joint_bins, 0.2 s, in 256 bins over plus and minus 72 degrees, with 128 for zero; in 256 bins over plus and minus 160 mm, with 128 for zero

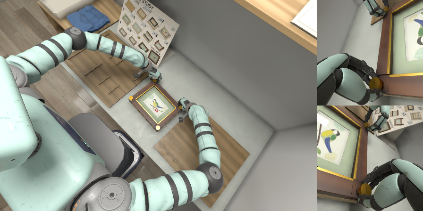R joints 64 52 -81 79 108 -36 -19, 542 -173 53, 0 0 -100, 54 84 1, 17, tips 13 24 104, 20 53 106, 5 54 105. L joints 72 37 -86 72 94 -35 4, 562 64 54, 0 1 -100, -58 81 1, 16, tips 12 -25 104, 21 -55 105, 5 -52 104. Torso joints 300. Base. Camera 183 -228 871, 31 18 -93, 68 -73 8

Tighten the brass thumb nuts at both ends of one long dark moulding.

128 128 128 128 128 128 128 7 128 128 128 128 128 128 128 128 128 122 120 146 109 162 102 72 4 128 128 128 128 128 128 128 128 128 128 128 128 128
